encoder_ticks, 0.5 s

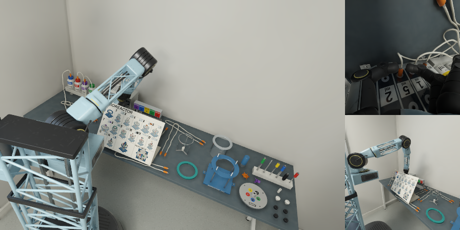R joints 30 65 32 102 141 -7 120, 785 40 847, 30 34 -89, 9 92 38, 15, tips 0 -20 158, 30 124 158, 0 18 160, -30 124 158. Torso joints 648. Base. Camera -588 -432 2015, 78 1 -62, 15 -97 17
2384,2785,2416,3207,3648,1970,3414,15,0,-20,158,30,124,158,0,18,160,-30,124,158,648,0,0,2048

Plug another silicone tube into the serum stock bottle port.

2401,2760,2424,3235,3646,1968,3410,17,0,-22,157,30,124,157,0,19,160,-30,124,157,648,0,0,2048
